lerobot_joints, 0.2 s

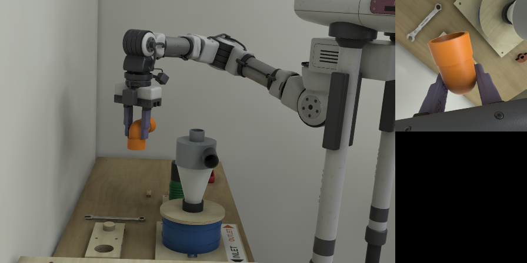R joints 6 105 -82 104 -73 94 -3, 562 354 287, 0 -1 -100, -98 -21 0, 38. Torso joints 653. Base. Camera -445 1317 613, 63 -75 -22, -76 -65 6
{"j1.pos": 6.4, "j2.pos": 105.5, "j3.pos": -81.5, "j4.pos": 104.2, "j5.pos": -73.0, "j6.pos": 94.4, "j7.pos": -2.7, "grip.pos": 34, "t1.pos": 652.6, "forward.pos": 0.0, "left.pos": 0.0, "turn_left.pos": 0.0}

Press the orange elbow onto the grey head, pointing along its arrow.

{"j1.pos": 8.5, "j2.pos": 107.5, "j3.pos": -76.1, "j4.pos": 108.6, "j5.pos": -68.3, "j6.pos": 97.2, "j7.pos": -5.9, "grip.pos": 0, "t1.pos": 652.6, "forward.pos": 0.0, "left.pos": 0.0, "turn_left.pos": 0.0}
